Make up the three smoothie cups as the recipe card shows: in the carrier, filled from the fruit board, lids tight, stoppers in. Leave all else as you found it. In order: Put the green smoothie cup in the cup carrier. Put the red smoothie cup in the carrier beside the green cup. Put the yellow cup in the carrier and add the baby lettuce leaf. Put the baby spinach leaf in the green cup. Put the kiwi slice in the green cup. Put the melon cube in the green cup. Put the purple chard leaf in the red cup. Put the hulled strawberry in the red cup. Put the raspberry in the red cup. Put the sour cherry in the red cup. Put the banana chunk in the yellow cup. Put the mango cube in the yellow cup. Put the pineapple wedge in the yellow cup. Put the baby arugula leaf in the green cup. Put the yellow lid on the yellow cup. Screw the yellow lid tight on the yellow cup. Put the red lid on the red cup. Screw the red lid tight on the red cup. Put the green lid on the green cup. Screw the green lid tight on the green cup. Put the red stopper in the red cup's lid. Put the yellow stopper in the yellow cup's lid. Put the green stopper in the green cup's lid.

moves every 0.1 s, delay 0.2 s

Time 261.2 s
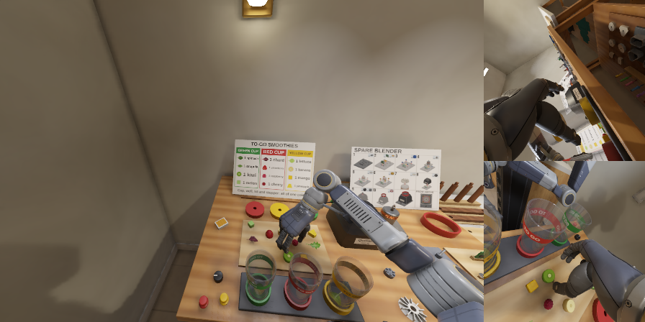C530 R544630337500600499412500452052t515514625i524580625m506580626r490540566l479539559e602595289 L571636287508518598400500508096t515512623i521394624m504394625r487393622l473398604e469636265

R499503499
hold
hold
R499513501
R499526502t500506500i500496500m500495500
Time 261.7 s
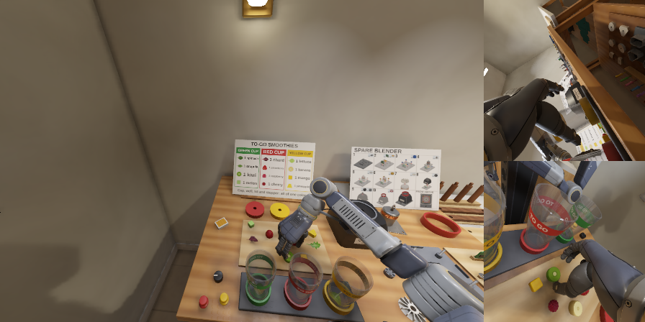C530 R544634337500600499413500450052t515514625i524580625m506580626r490540566l479539559e601597289 L571636287508518598400500508096t515512623i521394624m504394625r487393622l473398604e469636265

R499526500t500514500i500488500m500488500e497508497
R499519500t500514500i500488500m500488500e499504498
R499509499t500511500i500488500m500488500
Rt500502499i500499500m500499499
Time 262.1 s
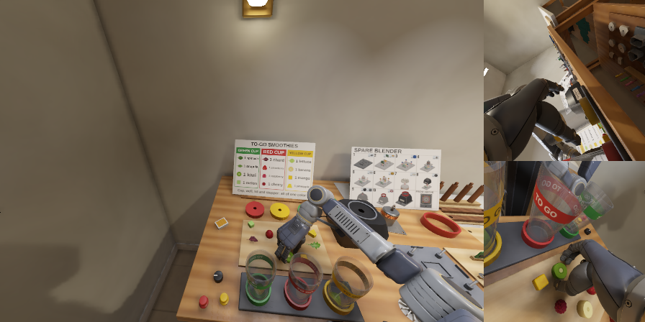C530 R544645338500600499413499450032t515524625i524571625m506571626r490540566l479539559e600600288 L571636287508518598400500508096t515512623i521394624m504394625r487393622l473398604e469636265

Rt500503499m500500499r500500498l500500498
Rr500500497
Rt501507499i500497500m500497500l500500497
R499498499t501506499i499496499r500500497
